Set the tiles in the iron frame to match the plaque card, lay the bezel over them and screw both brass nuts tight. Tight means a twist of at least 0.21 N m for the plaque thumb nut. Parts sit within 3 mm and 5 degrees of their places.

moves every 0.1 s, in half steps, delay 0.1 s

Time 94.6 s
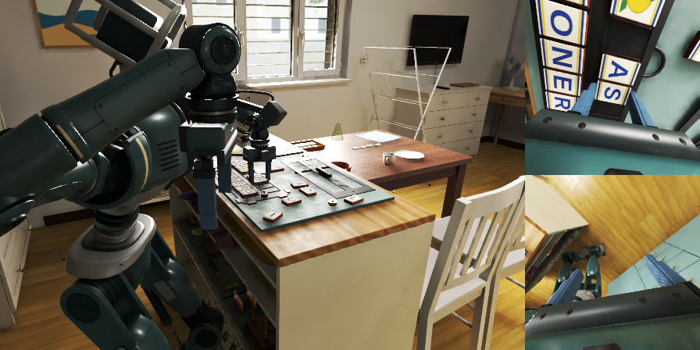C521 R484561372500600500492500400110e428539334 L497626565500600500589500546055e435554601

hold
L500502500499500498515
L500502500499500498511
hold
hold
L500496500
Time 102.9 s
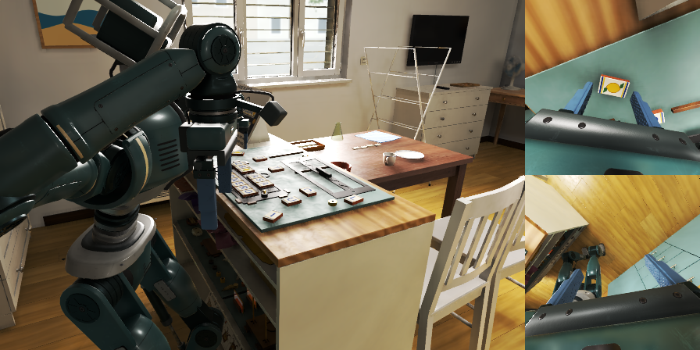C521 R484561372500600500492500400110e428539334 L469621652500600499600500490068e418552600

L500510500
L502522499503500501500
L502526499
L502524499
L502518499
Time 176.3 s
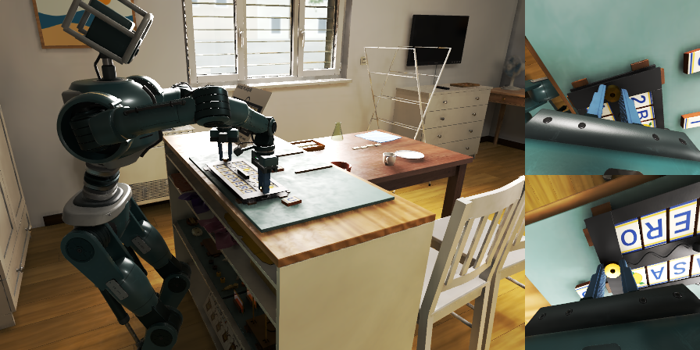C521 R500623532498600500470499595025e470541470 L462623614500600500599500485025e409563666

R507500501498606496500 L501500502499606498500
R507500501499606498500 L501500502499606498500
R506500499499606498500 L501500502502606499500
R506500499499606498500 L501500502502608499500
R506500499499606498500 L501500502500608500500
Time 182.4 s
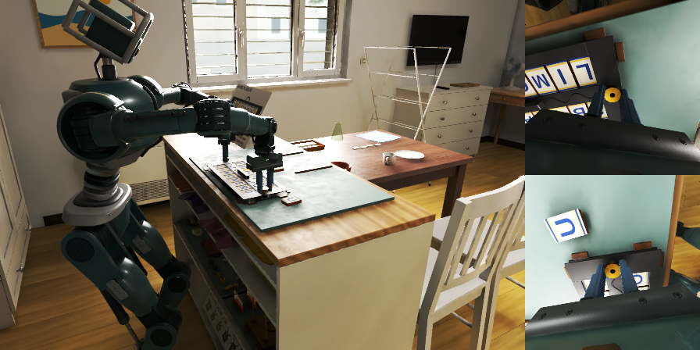C521 R501624532499600500409499459025e471547467 L462623614501600500505500600025e409563666

R502500504500608500500e498484510 L500500500500608500500
R504500503500606500500 L500500500500608500500
R504500504499606498500 L500500500502606499500
R504500504501608497500 L500502500502606499500
R506500504501608497500 L500502500500608500500e497492504
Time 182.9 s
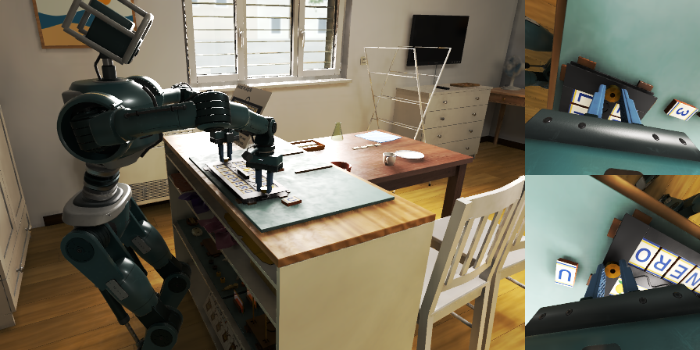C521 R501624532499600499415499553025e470544468 L462623614500600500586499551025e409563666

R506500504501606497500 L500502500500608500500
R506500504501608497500 L500502500500606500500
R508500503501608497500 L501502502500606500500
R507500501499606498500 L501502502499608498500
R507500501499606498500e497480513 L501502502499606498500
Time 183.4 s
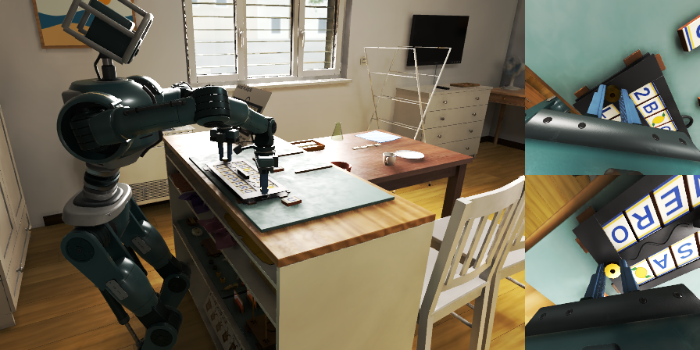C521 R500624532498600500497500600025e470541469 L462623614500600500590500457025e409563666

R507500501499608498500 L501502502502606499500
R506500499499606498500 L501502502502606499500
R506500499499608498500 L501502502502608499500
R506500499497608499500 L501502502500606500500
R505500497497608499500 L501502502500606500500e502496499
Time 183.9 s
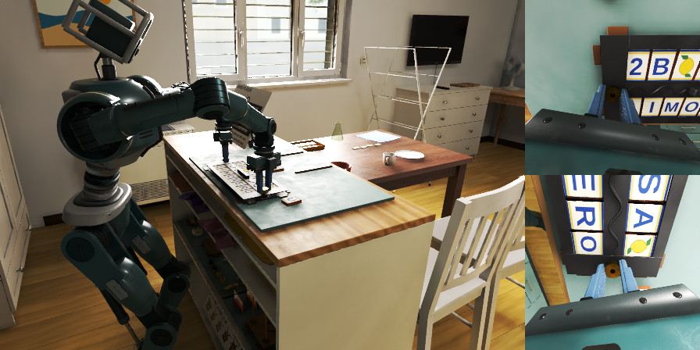C521 R501624532499600501582500558025e469537472 L462623614500600500514500401025e409563666

R505500497497606499500 L501502502502606499500
R505500497497600499500 L500502500502602499500
R505500497497564499500e496484513 L500502500500564500500
hold
R503500496
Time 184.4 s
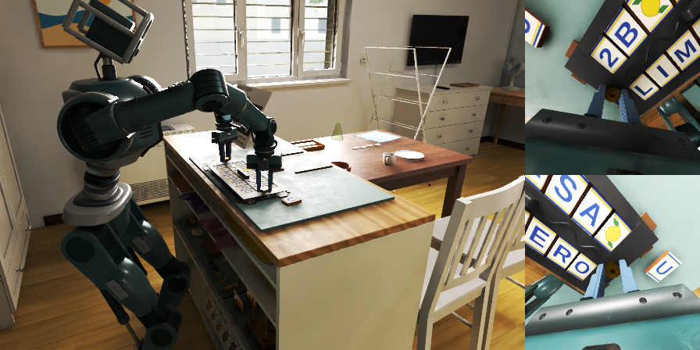C521 R501624532499600500599501484025e468532476 L462623614500600500441500419025e409562666

L500500500500500500500
R503500496500500500514 L500500500500500500514
R503500496499500498509 L500500500500500500509
hold
hold
R500500500500492500500 L500500500499492498500
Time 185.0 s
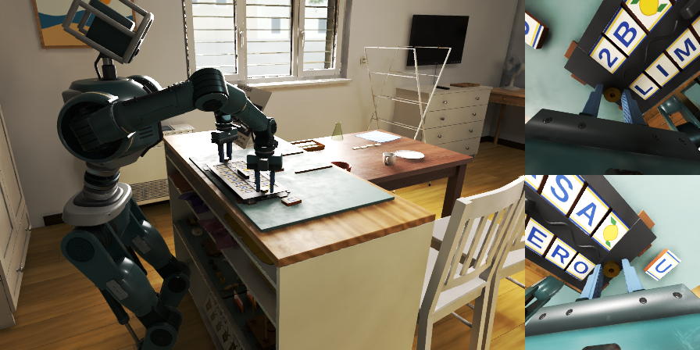C521 R501624532500600500599500484034e468532475 L462623614500600500441500419034e409562666

R500500500500454500500 L500500500500454500500
R500500500498412501500 L500500500500412500500
R500502500498392501500 L502500499500392500500
R500502500500388500500 L500502500500388500500
R500500500501388502500 L500500500500388500500e502498499
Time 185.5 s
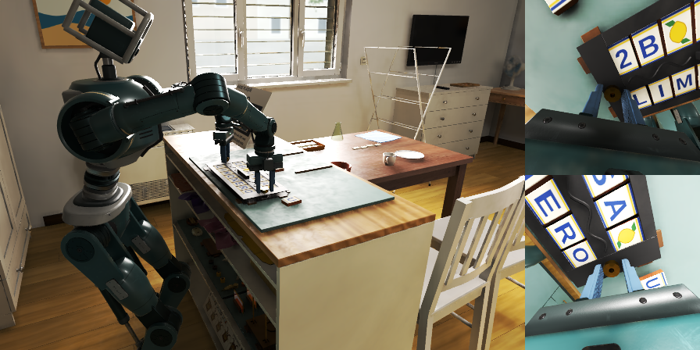C521 R501624532500600500589500546034e469536473 L462623614501600500500500400034e409563666

R500500500500388500500 L500500500498388501500
R500500500500388500500 L500500500498388501500
R500500500500388500500 L500500500500388500500
R500500500500386500500 L500500500500386500500
R502500499500388500500 L500500500500388500500e502498499
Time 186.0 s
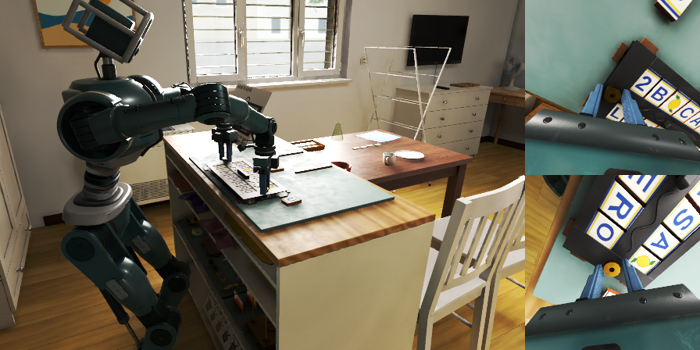C521 R501624532499600500505500600034e470541470 L462623614501600500586500449034e409563666

R500500500500388500500 L501500502500388500500
R500502500500388500500 L500500500500388500500
R500500500500388500500e501508497 L500500500498388501500
R500500500500386500500 L500500500498386501500
R500500500500388500500 L500500500500388500500e502498499
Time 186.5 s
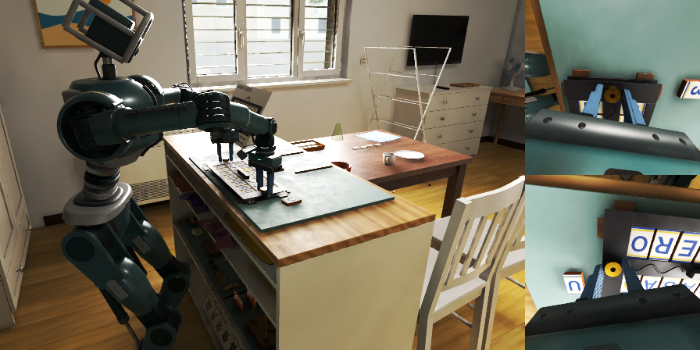C521 R501624532499600500423499564034e471544468 L462623614500600500592500539034e409563666

R500500500500388500500 L500500500500386500500
R500500500500388500500 L500500500500388500500
R500500500500386500500 L500500500500388500500
R500502500500386500500 L500500500500386500500
R500500500500388500500 L499500498500386500500
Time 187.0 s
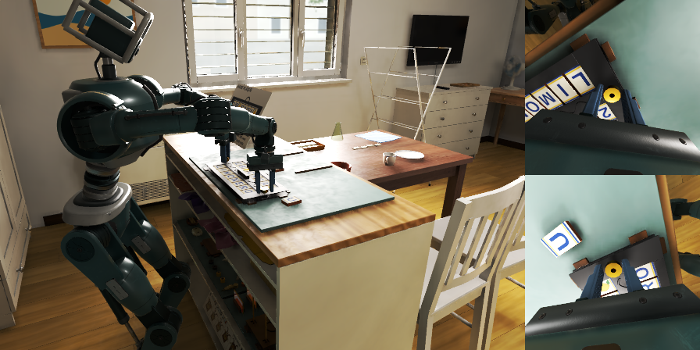C521 R501624532500600500406500466034e471547467 L462623614501600500514500599034e409563666

R500500500498388501500 L500500500500388500500e502498499
R500500500498388501500 L500500500498388501500
R500500500500388500500 L500500500498388501500
R500500500500388500500e499500498 L500500500500388500500
R500500500500386500500 L500500500500386500500e502498499
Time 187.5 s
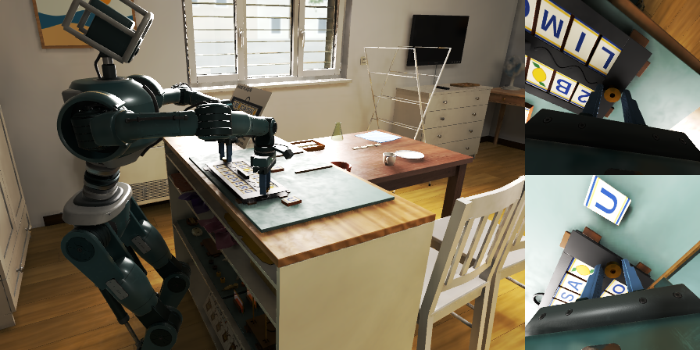C521 R501624532500600500491500400034e471550466 L462623614501600500416501554034e409564666

R500500500500392500500 L500500500500392500500
R500500500500420500500 L500500500500420500500
R500500500500454500481 L500502500498456501481
R500500500500480500500 L500500500498480501500
hold
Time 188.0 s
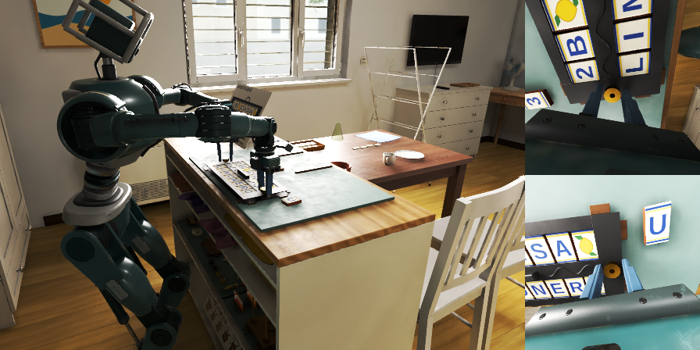C521 R501624532500600500557500418033e471551466 L462624614501600500401501488034e409564666

hold
hold
hold
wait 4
R501502497498544501500 L502498499502544499500
R501502497498586501500 L502498499502588499500
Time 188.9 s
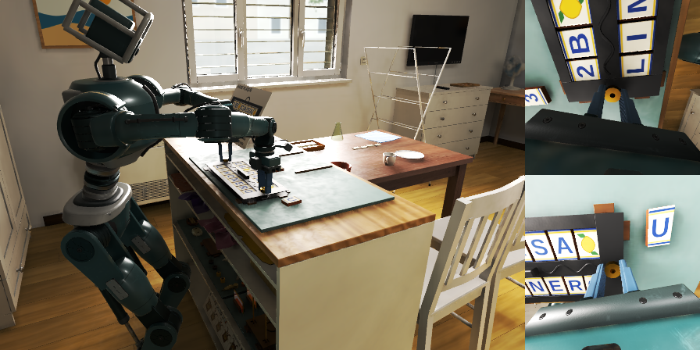C521 R501624532500600501557501418025e471551466 L462624614501600500401501487025e409564666

R501502497500604500500 L501498497502606499500
R500502500500604500500 L501498497502604499500
R500502500500606500500e500490504 L499498498502606499500e501492502
R500502500500606500500 L499498498500608500500
R500502500500604500500 L499500498500608500500
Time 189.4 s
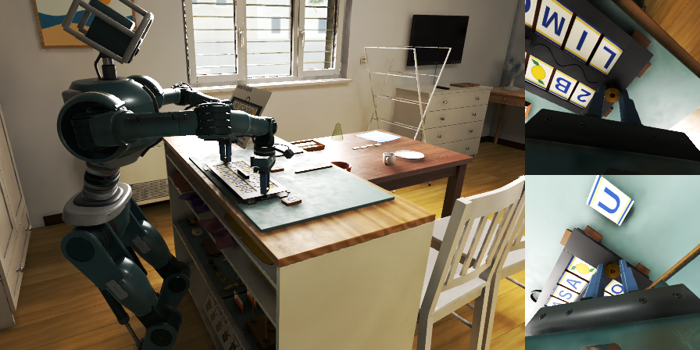C521 R501624532499600500456500410025e471549466 L462624614501600500441500581025e409563666

R501502502500604500500 L499500498500606500500
R501502502500604500500 L499500498500606500500
R501502502500604500500e499486507 L500500500500606500500
R502502504500606500500 L500500500500608500500
R502502504500604500500 L500500500500606500500
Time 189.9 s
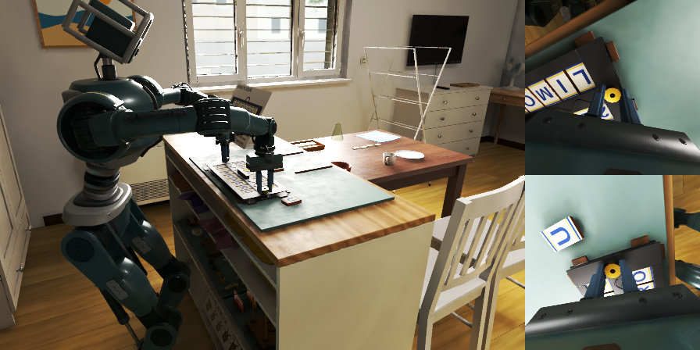C521 R501624532499600500401499484025e471546467 L462624614500600500534500594025e409563666

R504502503500604500500 L500500500500606500500
R504502503499606498500 L500500500501608497500e500490500
R504502504501606497500 L500500500501606497500
R504502504501604497500 L500500500500606500500
R506502504501604497500 L500500500500606500500
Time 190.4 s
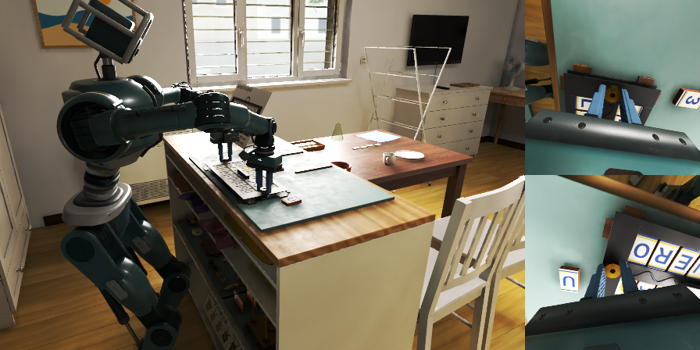C521 R500624532499600500431499572025e470544468 L462624614501600500597499524025e409562666

R506502504501604497500e498482510 L500500500500606500500
R506502504501604497500 L500500500502608499500
R507502501499598498500 L500500500502608499500
R507502501499586498500 L500500500500608500500
R504502500499572498500 L500500500500606500500
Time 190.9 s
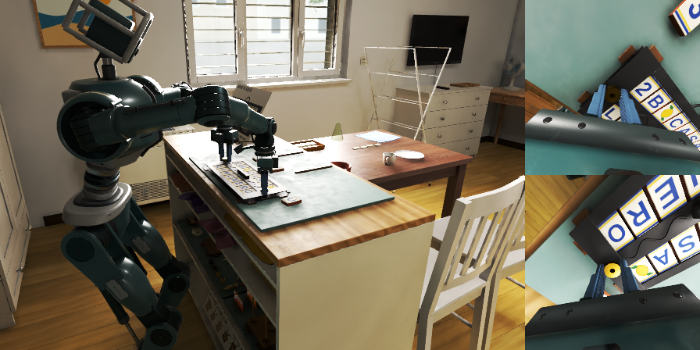C521 R501624532499600500512500599027e470541470 L462624614501600500574500432025e409562666

R503500501499542498500 L500500500500606500500
R501500502 L500500500500608500500
R501500502502504499500 L502500499502606499500
L502500499502606499500e503494501
L502500499502608499500
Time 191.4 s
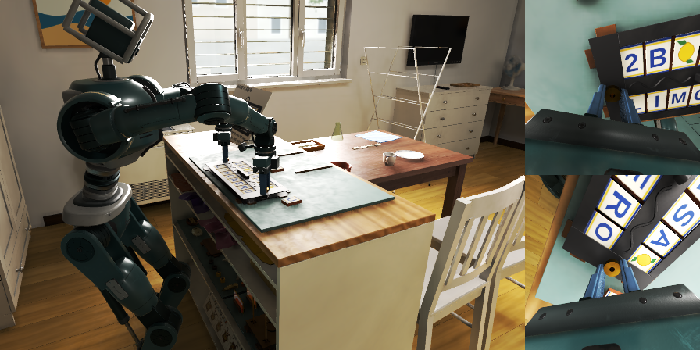C521 R501624532499600500530500595027e470540471 L462624614500600500496500400025e409563666

L502500499500600500500
L502500499500564500500
R499500503500500500500
hold
hold
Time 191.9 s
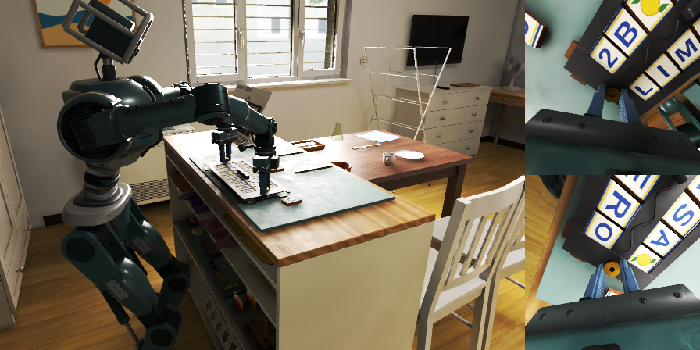C521 R501624532500600500530500595027e470540470 L462624614500600500441500419025e409562666

L502500499499500498515
L502500499499500498509
L500500500
hold
L500500500501474502500
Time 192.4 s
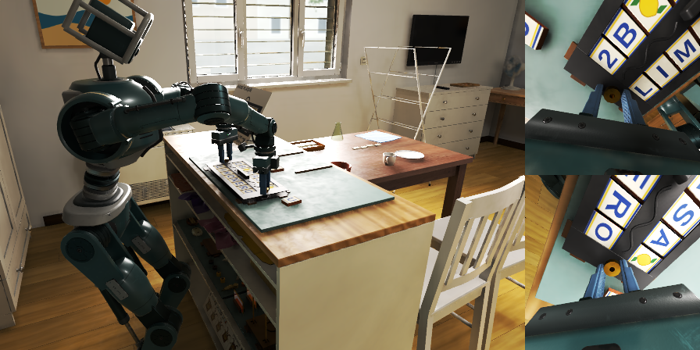C521 R501624532500600500530500595027e470540471 L462624614501600500441500419034e409562666

L500500500501430502500
L500500500500400500500
L500500500499390498500
L499500503500388500500e498498501
L501500502498386501500
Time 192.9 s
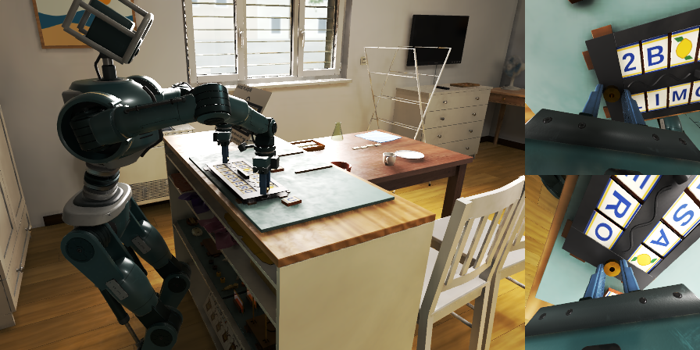C521 R501624532500600500530500595027e470540471 L462624614501600500511500401034e409563666

L500500500498386501500
L500502500500386500500
L500500500500388500500
L500500500500388500500e502498499
L498500501498388501500
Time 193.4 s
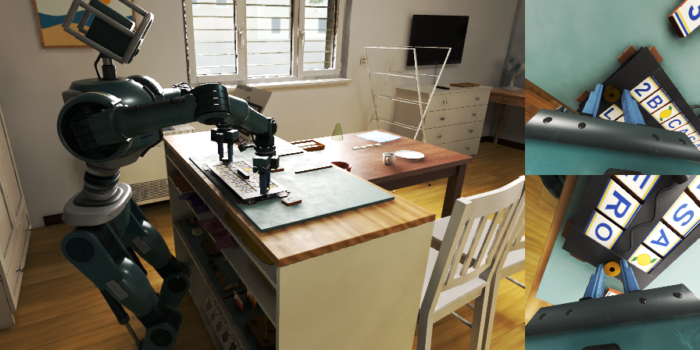C521 R501624532500600500530500595027e470540471 L462624614501600500595500469034e409563666

L500500500498388501500
L500502500500388500500
L500500500500388500500
L500500500500388500500e499496503
L500500500500386500500
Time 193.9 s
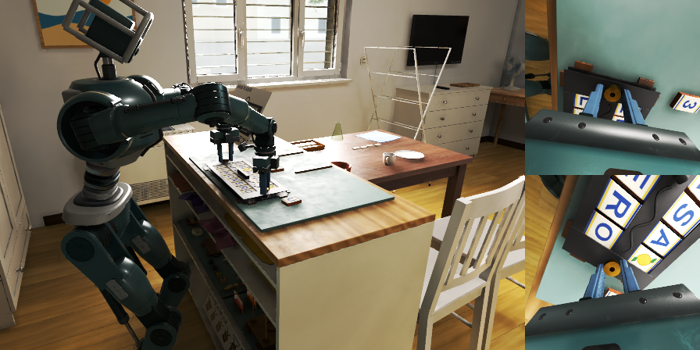C521 R501624532500600500530500595027e470540471 L462624614501600500582499557034e409563666

L501500502500386500500
L500500500498388501500
L500500500500388500500
L500500500500386500500
L500500500500388500500
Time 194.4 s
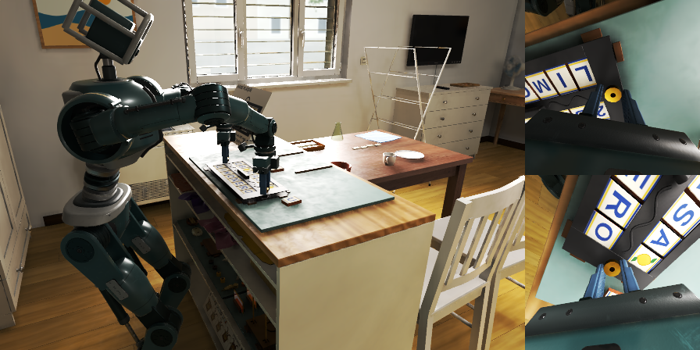C521 R501624532500600500530500595027e470540471 L462624614501600500492500600034e409563666

L501500502500388500500e500498500
L500500500500386500500
L500500500498386501500
L498502501498388501500
L501500502500388500500
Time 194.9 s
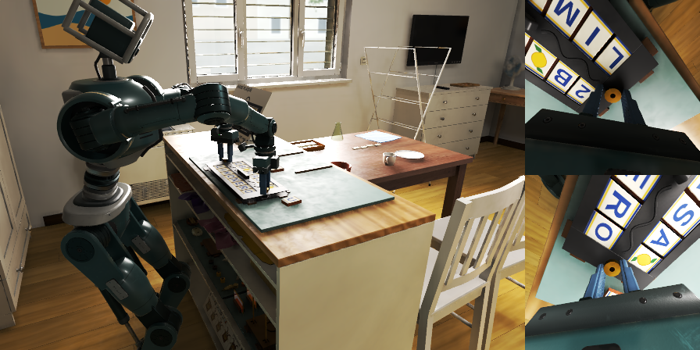C521 R501624532500600500530500595027e470540471 L462624614501600500406501535034e409564666

L500500500500406500500
L500500500500438500500e499494503
L500500500500468500481
L500500500500488500500
hold
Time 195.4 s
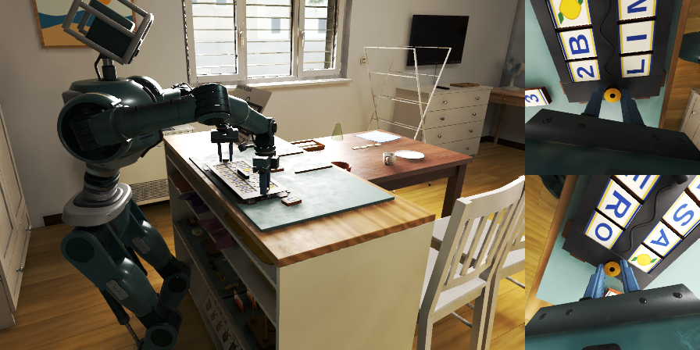C521 R501624532500600500530500595027e470540471 L462624614501600500401501484027e409564666

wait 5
L501502502
hold
hold
L501502502500544500500
L501502502500588500500
L501504502500606500500
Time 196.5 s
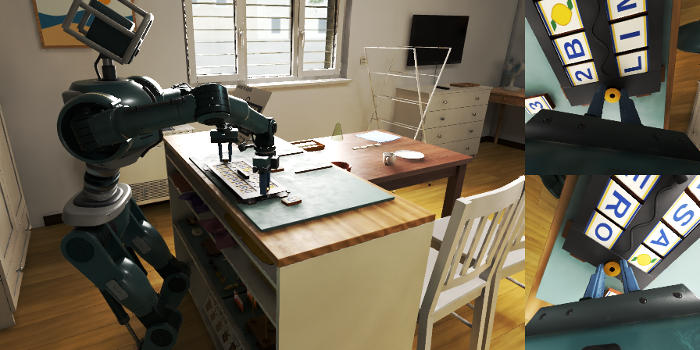C521 R501624532500600500530500595027e470540471 L462624614501600500400501505025e409564666

L501504502500608500500
L501504502500610500500
L501504502502610499500
L501504502502610499500e502496499
L503504501500610500500
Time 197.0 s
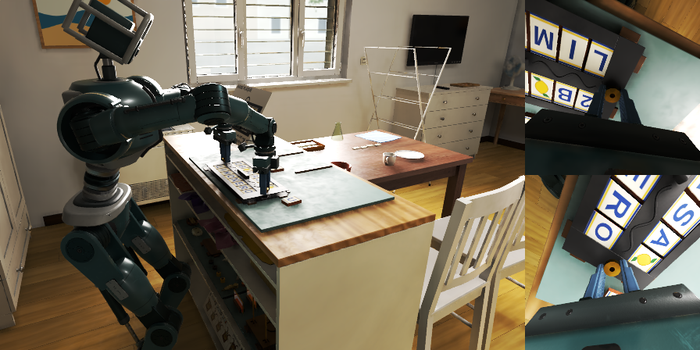C521 R501624532500600500530500595027e470540471 L462624614500600500449500586025e409564666

L503504501500610500500
L503504501499610498500
L503504501499608498500
L503504501501610497500
L502504499501610497500
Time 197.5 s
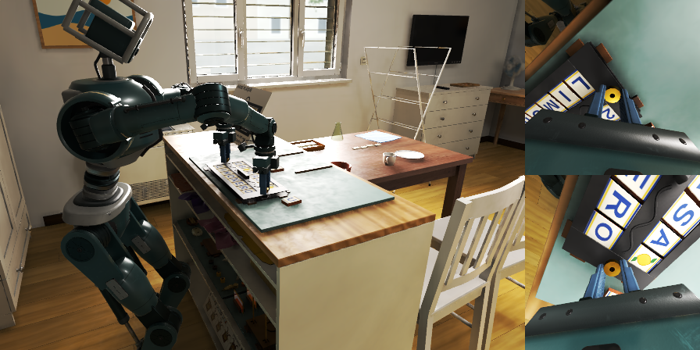C521 R501624532500600500530500595027e470540471 L462624614500600500554500584025e409563666

L502504499499610498500e502496499
L502504499500610500500
L502504499500610500500
L502504499500610500500
L502504499499612498500
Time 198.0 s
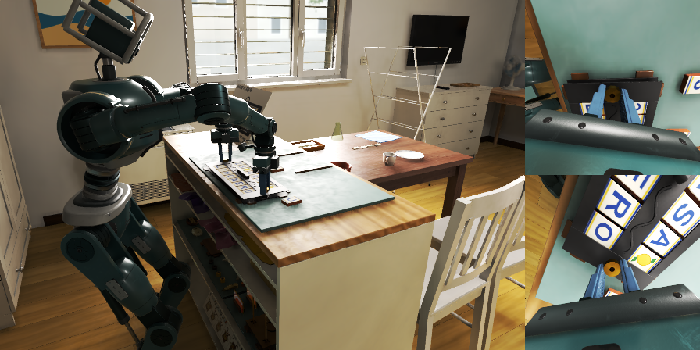C521 R501624532500600500530500595027e470540471 L462624614500600500600500502026e409563666

L500504500501608497500
L500502500502602499500e501492502
L500502500500588500500
L501500502500570500500
L501500502500540500500
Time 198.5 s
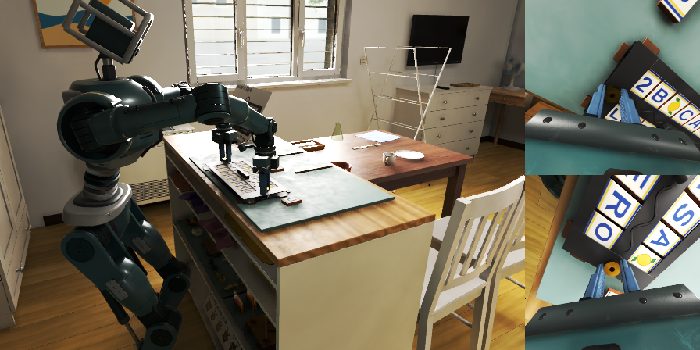C521 R501624532500600500530500595027e470540471 L462624614501600500572499431026e409562666

L501500502500516500500
hold
hold
L500500500500530500500
L500500500500554500500
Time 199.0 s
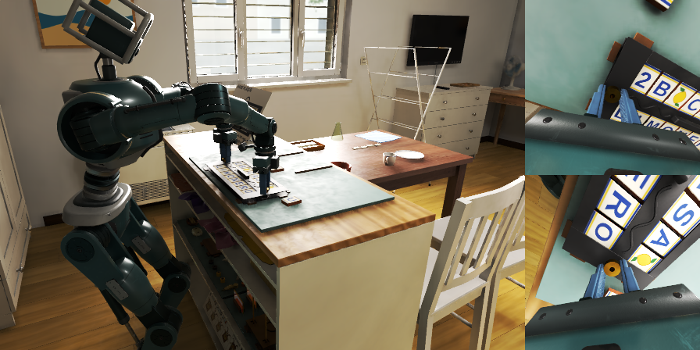C521 R501624532500600500530500595027e470540471 L462624614501600500562500422026e409562666

L500500500500558500500
L500500500500548500500
L500500500500530500500
hold
hold
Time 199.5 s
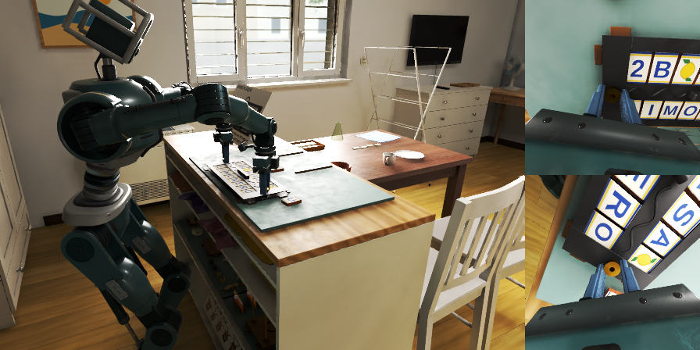C521 R501624532500600500530501595027e470540471 L462624614500600500527500404027e409562666

L500500500500528500500
L500500500500554500500
L500500500499558498500
L500502500499546498500
L498502501500526500500
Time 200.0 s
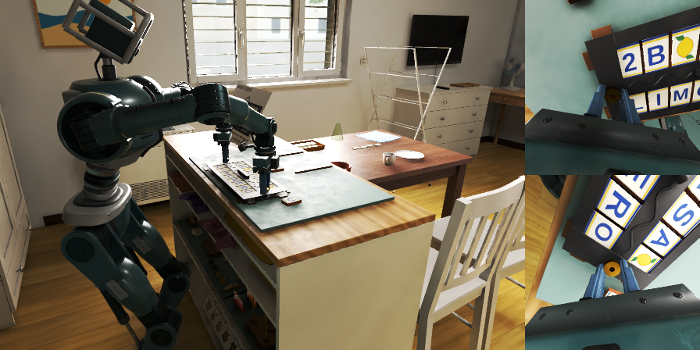C521 R501624532500600500530501595027e470540471 L462624614501600500492500400026e409562666

L498500501500512500500
hold
hold
L500500500500530500500
L500500500500556500500
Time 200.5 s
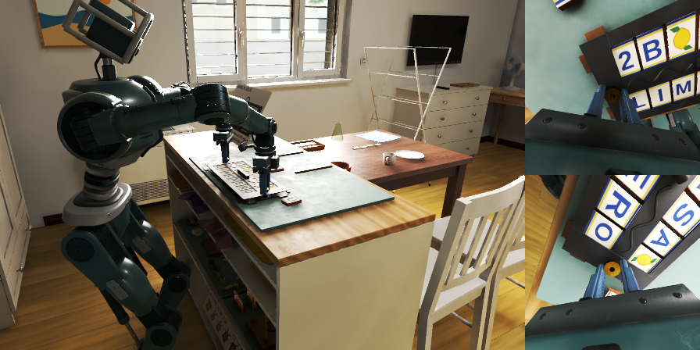C521 R501624532500600500530501595027e470540471 L462624614501600500480500402027e409563666

L500500500500558500500
L500500500502548499500
L501500502502528499500
L500500500500510500500
hold
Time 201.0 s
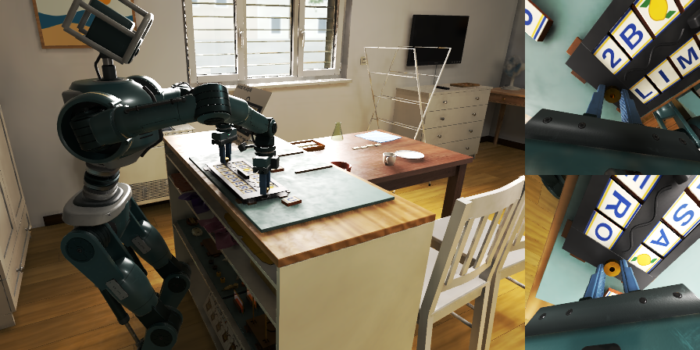C521 R501624532500600500530501595027e470540471 L462624614501600500448501414027e409563666

hold
L500500500500500500514
L500500500500500500507
hold
hold
L501502502500478500500e499492503
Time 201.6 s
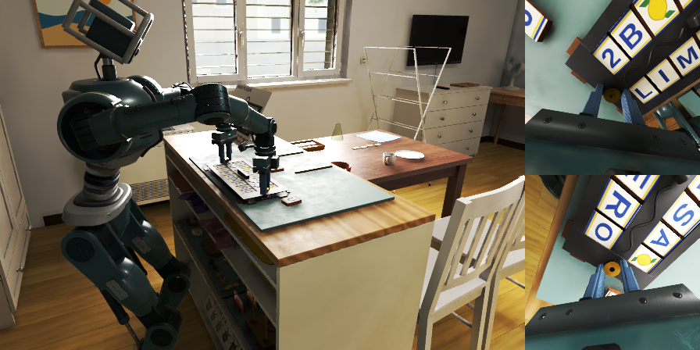C521 R501624532500600500530501595027e470540471 L462624614501600500448501414034e409563666

L501502502500438500500
L501500502498408501500
L500500500498398501500
L500500500500398500500
L500500500500398500500
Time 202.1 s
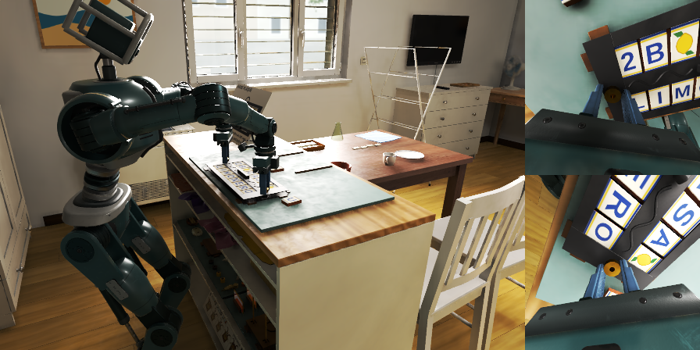C521 R501624532500600500530501595027e470540471 L462624614501600500503500400034e409562666

L500502500500398500500
L500500500500396500500
L500500500498398501500
L500500500498398501500e500496500
L500500500500398500500
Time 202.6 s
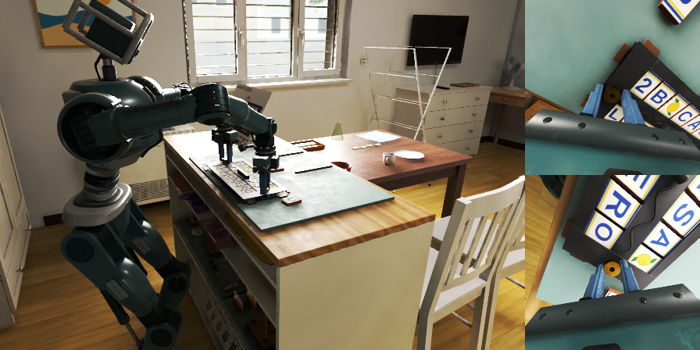C521 R501624532500600500530501595027e470540471 L462624614500600500583500444034e409563666

L500500500500398500500
L498502501500398500500
L499500503500398500500
L500500500500412500500
L500500500500442500500
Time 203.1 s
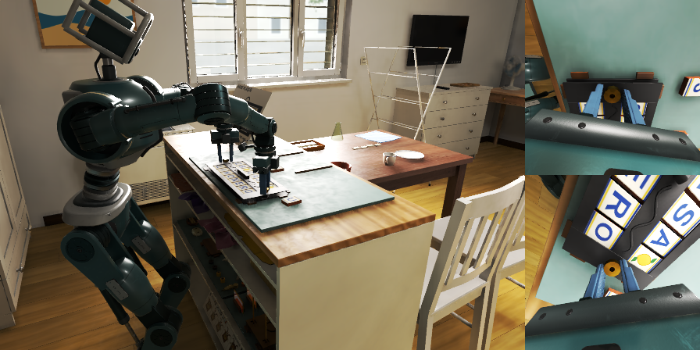C521 R501624532500600500530501595027e470540471 L462624614500600500594499534034e409563666

L500500500500470500481
L500500500499488498500
hold
L500500500500500500500
hold
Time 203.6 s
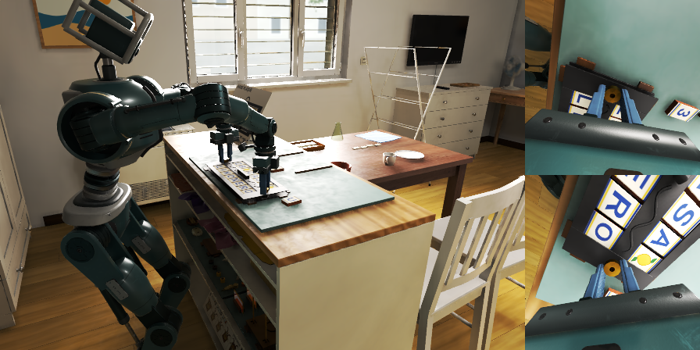C521 R501624532500600500530501595027e470540471 L462624614501600500580499559026e409563666

hold
L500500500500528500500
L500500500500554500500
L500500500500560500500e499492503
L500500500500548500500
L501500502500528500500
